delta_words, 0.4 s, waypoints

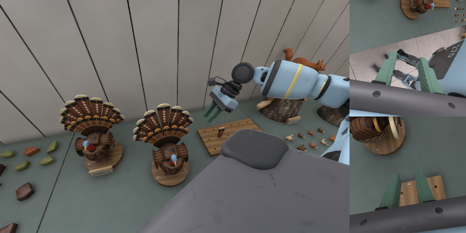R 142 381 426, -48 87 -13, -26 0 96, 25. L -355 171 -60, 54 71 45, 84 -48 -24, 37. Base. Head -40 42. Camera 581, 0 66 75, 100 0 0

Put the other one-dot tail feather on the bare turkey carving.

R right 69 down 53 away 26 tipaway 7 tipright 25 B500500500
